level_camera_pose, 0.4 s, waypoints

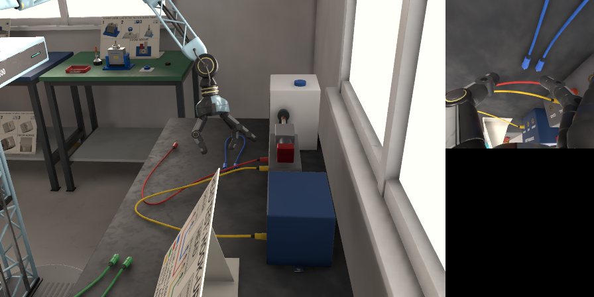R -41 663 1395, 11 94 -32, 99 -6 15, 73, tips 0 -50 176, 30 125 157, 0 47 178, -30 125 157. Camera 749, -2 43 90, 100 4 0
R490666599511594468599494515073t500500500i500500500m500500500r500500500

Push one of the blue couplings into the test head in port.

R488673599508593464600494506073
